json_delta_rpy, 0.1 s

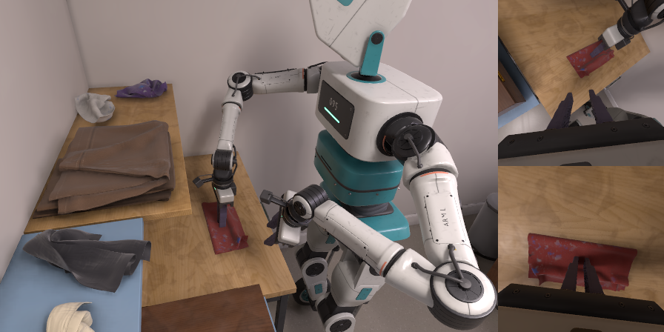R 454 -85 776, 4 0 -100, 10 -100 0, 14. L 339 131 912, 16 -50 -85, -34 -84 43, 40. Base. Camera 546 756 1575, -18 -81 -55, -98 20 3

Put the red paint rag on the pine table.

{"right": {"grip": 0.08}}
